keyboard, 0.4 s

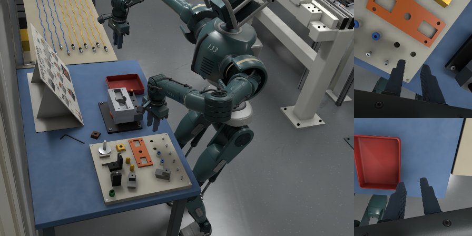R -145 991 1641, -1 100 -1, -60 0 80, 24. L 47 1062 1179, 0 100 1, -63 -1 78, 26. Base. Camera 1155, 9 65 76, 99 -13 0

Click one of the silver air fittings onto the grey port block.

L> d31 f37 s65 q10
